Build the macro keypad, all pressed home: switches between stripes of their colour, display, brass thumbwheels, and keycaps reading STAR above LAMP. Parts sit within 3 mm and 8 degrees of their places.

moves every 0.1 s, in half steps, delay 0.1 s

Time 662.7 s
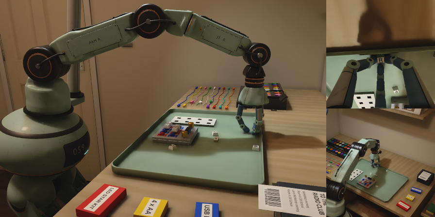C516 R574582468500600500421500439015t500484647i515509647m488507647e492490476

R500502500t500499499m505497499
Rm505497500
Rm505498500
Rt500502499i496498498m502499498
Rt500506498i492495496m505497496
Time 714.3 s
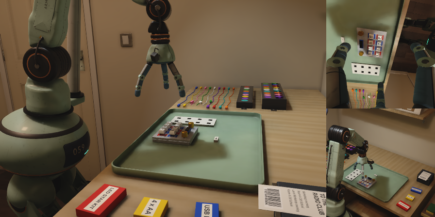C516 R499545470500600500425500566142t500418647i571541647m429541647e430431478

done
